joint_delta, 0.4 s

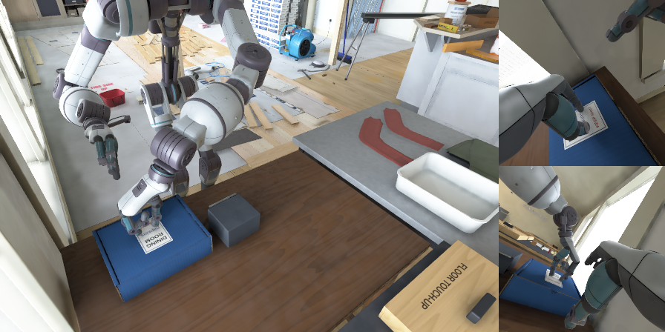R joints -17 25 22 136 -1 -26 34, 494 -434 168, 69 -12 -72, 70 -13 70, 85, tips 21 -13 152, 22 129 153, 9 54 93. L joints 90 -13 -87 51 87 -53 -29, 678 -417 97, -1 6 -100, -4 100 6, 13, tips 22 -36 153, 22 -84 156, 9 -54 93. Torso joints 508. Base. Camera 1277 -516 736, -64 47 -61, 58 82 3

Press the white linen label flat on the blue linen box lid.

R501501500499501500500501t501500501i500501500m500500500 L501484507458505491471499t500500500i500502500m500500501 B500500500
